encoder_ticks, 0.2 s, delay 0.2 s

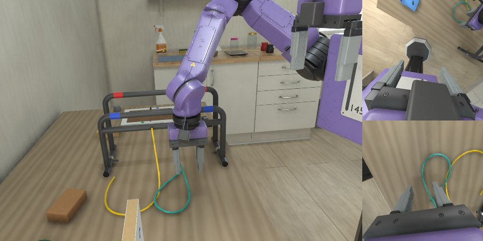R joints 141 31 19 111 113 55 -50, 474 -249 92, 0 0 -100, 95 -30 0, 50. L joints 132 14 95 102 95 117 -127, 291 -43 370, 0 0 -100, 0 -100 0, 94. Torso joints 719. Base. Camera 721 328 487, -34 -86 -38, -92 39 -4
3649,2401,2265,3310,3335,2678,1480,50,3553,2210,3131,3214,3124,3375,605,94,719,0,0,2048

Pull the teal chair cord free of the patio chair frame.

3794,2410,2304,3327,3366,2842,1412,50,3553,2210,3131,3214,3124,3375,605,94,719,0,0,2048
